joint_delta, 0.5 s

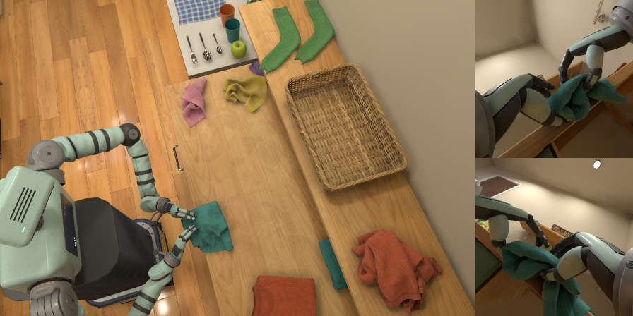R joints 14 37 -39 110 -106 -26 147, 481 -84 823, 78 50 -38, 32 20 93, 28, tips 13 19 105, 18 60 105, 3 60 105. L joints 66 33 -103 99 -45 -89 156, 485 -35 812, 76 -55 -34, -27 20 -94, 51, tips 13 -13 105, 18 -87 105, 3 -65 105. Torso joints 185. Base. Camera 619 -371 2130, 8 37 -93, 96 -28 -4

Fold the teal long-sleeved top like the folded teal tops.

Rt500500500i500500500m500500500 L502504502509502501494490t500496500i500500500m500510500 B500500500
